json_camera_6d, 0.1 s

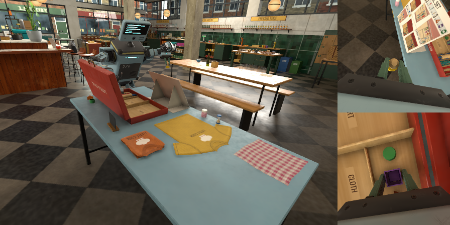R -421 -76 1487, 19 97 13, -77 23 -60, 46. L -10 -529 1889, 20 94 -27, -94 11 -32, 25. Base. Camera 588, 4 -91 -41
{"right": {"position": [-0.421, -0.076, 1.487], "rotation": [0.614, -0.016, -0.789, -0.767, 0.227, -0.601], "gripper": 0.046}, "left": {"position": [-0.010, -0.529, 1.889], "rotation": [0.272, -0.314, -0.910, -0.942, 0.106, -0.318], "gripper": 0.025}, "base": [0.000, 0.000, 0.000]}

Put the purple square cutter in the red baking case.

{"right": {"position": [-0.421, -0.077, 1.487], "rotation": [0.615, -0.016, -0.789, -0.766, 0.226, -0.602], "gripper": 0.052}, "left": {"position": [-0.010, -0.529, 1.889], "rotation": [0.272, -0.315, -0.909, -0.942, 0.106, -0.318], "gripper": 0.011}, "base": [0.000, 0.000, 0.000]}
